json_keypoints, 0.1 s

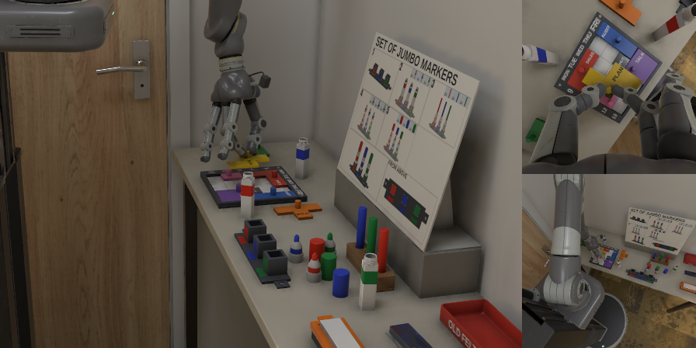R 447 199 93, 17 -29 -94, -75 -66 6, 7, tips 0 -17 176, 30 102 174, 0 14 178, -30 100 175. Base. Camera 328 -1582 691, 8 93 -35, 100 -8 3
{"arm": {"points": [426.7, 233.2, 206.1, 457.4, 207.7, 92.1, 437.2, 189.8, 93.9], "thumb": [0.0, -16.6, 175.7], "index": [30.3, 101.8, 174.1], "middle": [0.0, 13.8, 177.9], "ring": [-30.3, 99.6, 174.8]}, "base": [0.0, 0.0, 0.000]}

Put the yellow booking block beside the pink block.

{"arm": {"points": [426.6, 232.7, 177.1, 454.9, 205.6, 63.2, 439.9, 192.4, 64.4], "thumb": [0.0, -6.5, 171.5], "index": [30.3, 107.7, 169.7], "middle": [0.0, -2.0, 171.1], "ring": [-30.3, 99.3, 175.0]}, "base": [0.1, 0.0, 0.000]}
